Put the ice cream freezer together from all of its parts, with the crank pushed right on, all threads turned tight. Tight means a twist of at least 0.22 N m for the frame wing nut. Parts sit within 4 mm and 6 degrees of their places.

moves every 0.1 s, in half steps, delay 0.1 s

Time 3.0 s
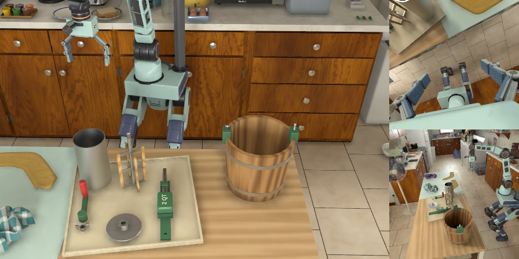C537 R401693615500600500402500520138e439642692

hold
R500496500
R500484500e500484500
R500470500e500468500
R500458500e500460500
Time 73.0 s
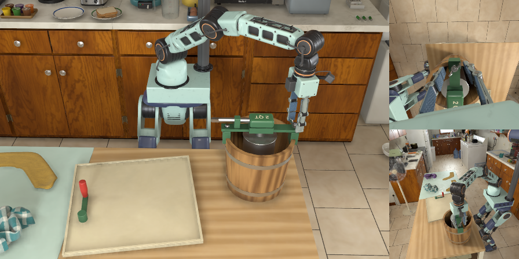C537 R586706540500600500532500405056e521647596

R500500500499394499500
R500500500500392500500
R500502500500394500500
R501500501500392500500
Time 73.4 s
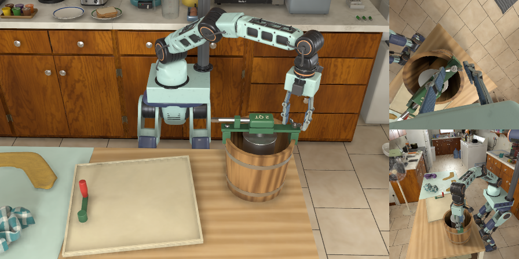C537 R586706539500600500591500458056e519648595

R499498501500392500500e491510486
R500500500501392499500
R499502499501398499500
R500500500500438500500
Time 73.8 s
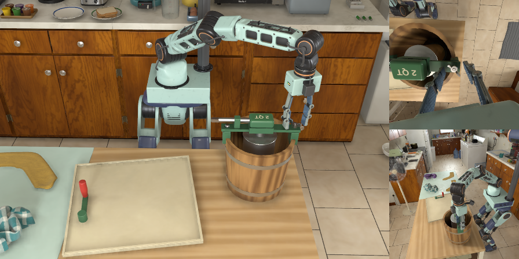C537 R586706540500600500593500537056e517649592

R500500500499478499500
R501500501
R500498500500502500460
R500500500500502500460
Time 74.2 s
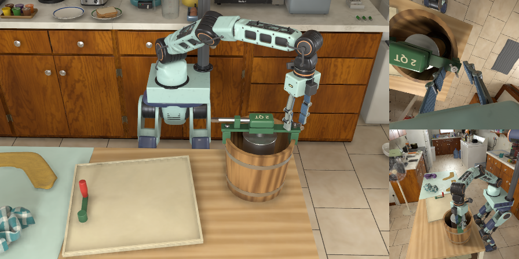C537 R586706540500600500584500554055e516649592

R500502500500500500460
R500498500500500500460
R500498500500500500470
hold
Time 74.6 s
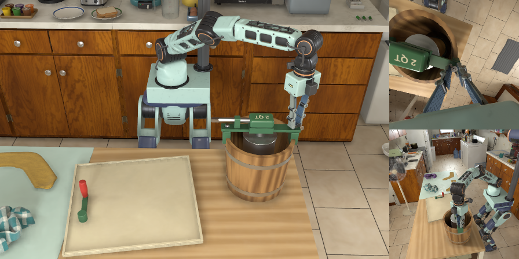C537 R586706540500600500585500553019e516649592

R500500500
hold
R501500501500506500500
R500500500500542500500
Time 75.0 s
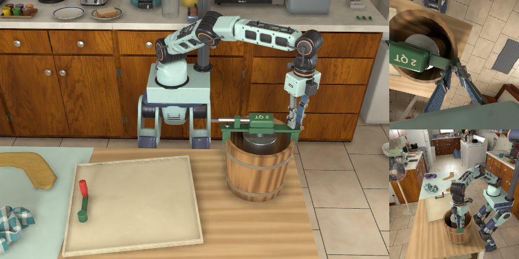C537 R586706540500600500585500553018e516649592

R500500500501576501500
R500500500501558501500
R500500500500520500500
hold
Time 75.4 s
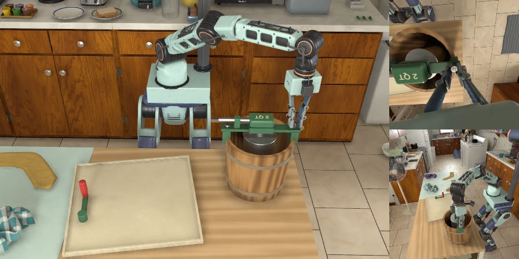C537 R586706540500600500598500518017e517649592

hold
R500500500500542500500
R500500500500586500500
R500500500499600501500
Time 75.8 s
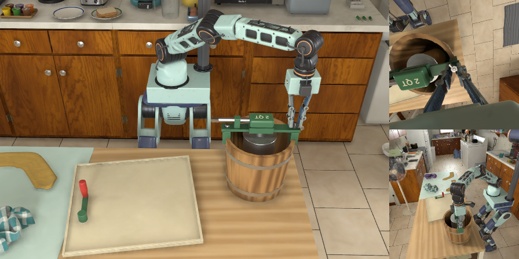C537 R586706540500600500600500495017e517649593

R500500500500602503500
R500500500501604501500
R500500500500602500500
R500500500499602501500
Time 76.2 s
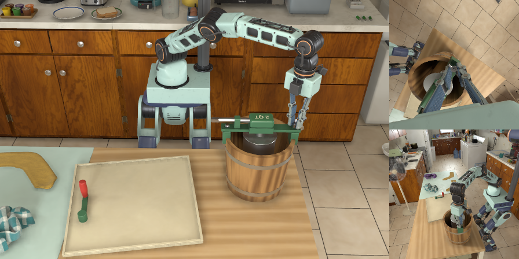C537 R586706540501600500568500426017e519647595

R499500501500602503500
R499500501501602501500
R499500501501604501500
R499500501501604501500
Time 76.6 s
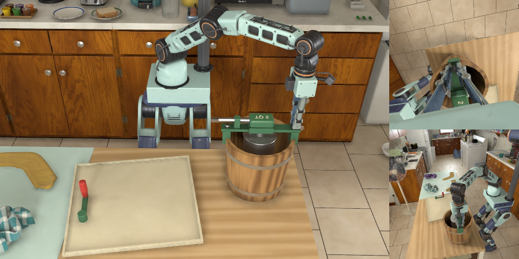C537 R586706539500600500497500400017e520646597

R499500501501604501500
R499500501501602501500
R499500501501602501500
R499500501501602501500
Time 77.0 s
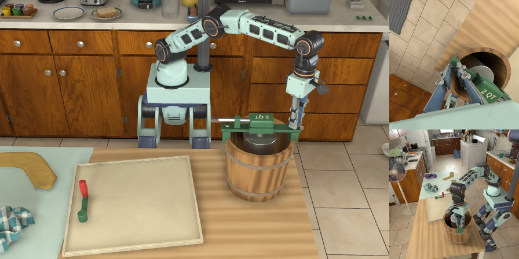C537 R586706539500600500427500432017e522646599

R500500503500602500500
R500500503499602501500
R500500503501602501500
R500500503501602501500
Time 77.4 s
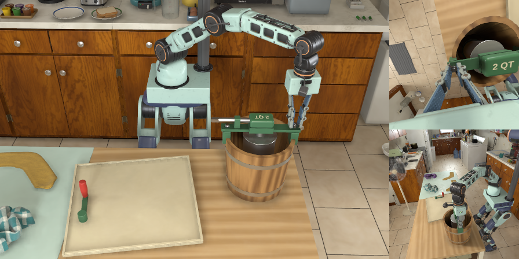C537 R586706539500600500400500502017e524645601

R500500503501602501500
R500500503500602500500
R500500503499604501500
R501500501500602503500
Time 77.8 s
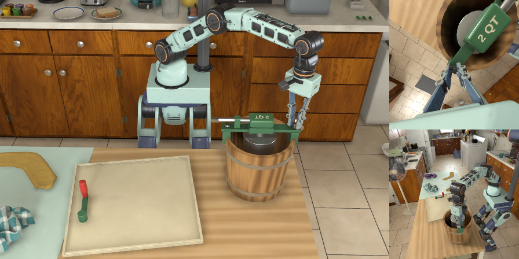C537 R586707539500600500431500572017e526645603

R501500501501602501500
R501500501500602500500
R501500501500602500500
R501500501500602500500
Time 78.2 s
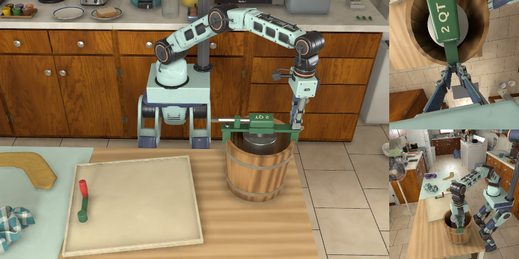C537 R586707539500600500501500600017e528645604

R501500501500596500538
R501500501500558500500
R500500500500520500500
hold
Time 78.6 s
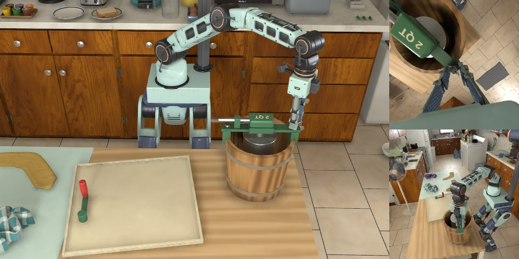C537 R587707540500600500553500585034e529645606

hold
hold
hold
hold
R500500500500456500500
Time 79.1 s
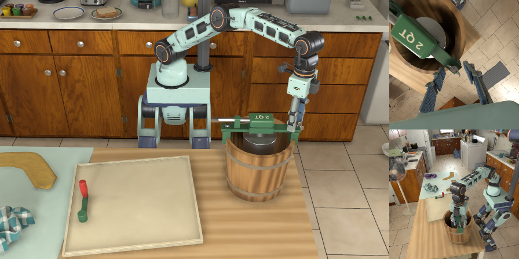C537 R586707540500600500554500584056e529645606

R500500500500410500500
R500500500500394500500
R500500500500394500500
R500500500500394500500
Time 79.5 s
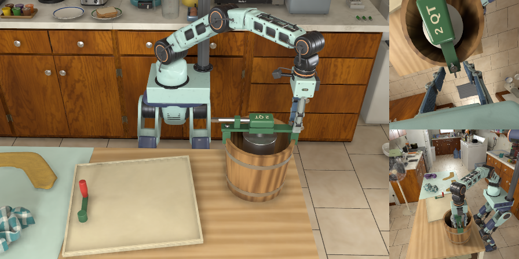C537 R586707540500600500494500600056e528645604

R500500500500394500500
R500500500500396500500
R500500500501394499500e485500486
R501500501501394499500
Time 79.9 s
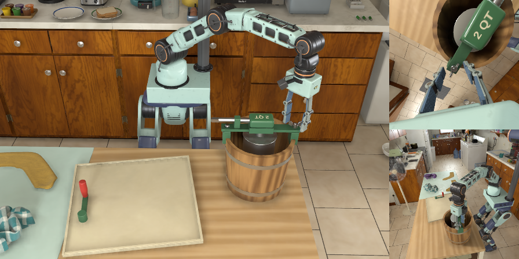C537 R586707540500600500424500565056e526645603

R500500500500396500500
R500502500500394500500
R500502500500394500500
R499500499501396499500
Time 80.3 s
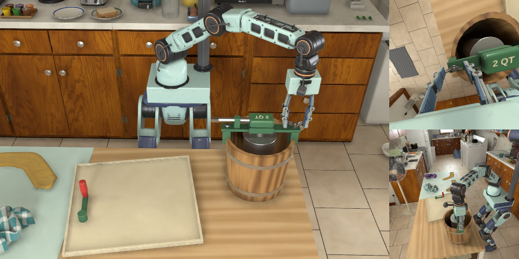C537 R586707539500600500400500490056e524645600

R500500500501394499500
R500500500500394500500
R500500500500396500500
R500500500500396500500
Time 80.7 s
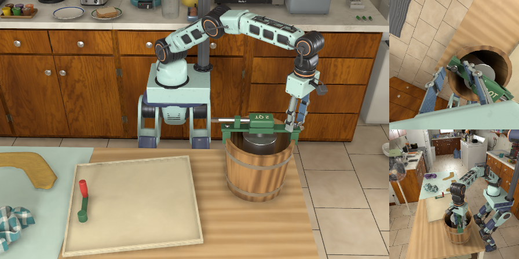C537 R586707539500600500438500422056e522646598

R500500500499394499500
R500500500500392497500
R500498500500402500500
R500500500500440500500
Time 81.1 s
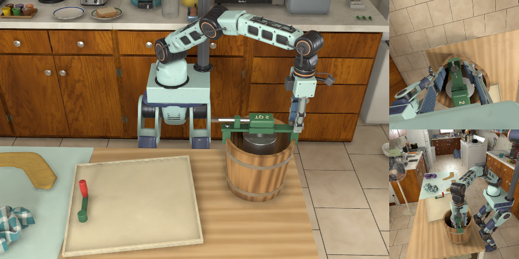C537 R586707540500600500513500401056e520646597

R501500501500480500500
hold
R500500500500500500460
R500502500500502500460
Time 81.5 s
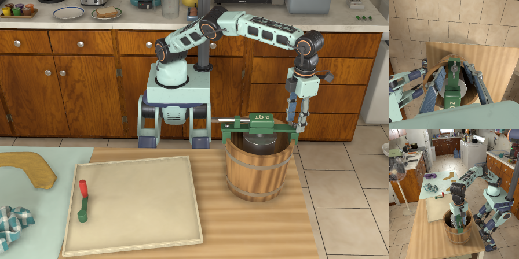C537 R586707540500600500531500405056e520647596

R500500500500502500460
R500500500500500500460
R500500500500500500462
hold
